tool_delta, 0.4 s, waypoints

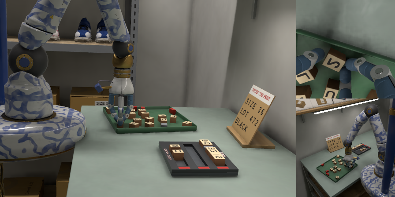R -82 342 1243, -1 100 0, -8 0 100, 24, tips 0 -43 146, 7 4 147, -7 4 147. Base. Camera 372, 1 21 98, 100 -5 0

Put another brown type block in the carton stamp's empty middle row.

R500500500500500500494t500508500i500500501m501500500 B500500500
